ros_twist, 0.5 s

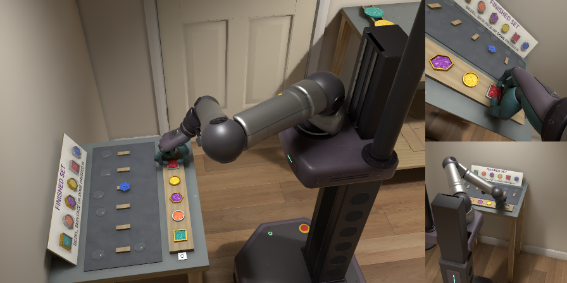R 472 -107 858, 3 4 -100, 100 -2 3, 15, tips 17 26 106, 17 67 108, 7 44 66, -10 41 59, -22 41 54. Base. Camera 486 878 1917, -10 -71 -70, -99 15 -1

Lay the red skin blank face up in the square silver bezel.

twist: {linear: {x: -0.001, y: 0.000, z: 0.001}, angular: {x: 0.00, y: 0.00, z: 0.00}}
gripper: {position: 0.019}
thumb: {thumb_x: 0.000, thumb_y: -0.008, thumb_z: 0.001}
index: {index_x: -0.001, index_y: 0.015, index_z: 0.002}
middle: {middle_x: 0.000, middle_y: -0.002, middle_z: 0.006}
ring: {ring_x: 0.000, ring_y: 0.000, ring_z: 0.004}
little: {little_x: -0.002, little_y: 0.000, little_z: 0.003}
cmd_vel: {linear: {x: 0.000, y: 0.000}, angular: {z: 0.000}}
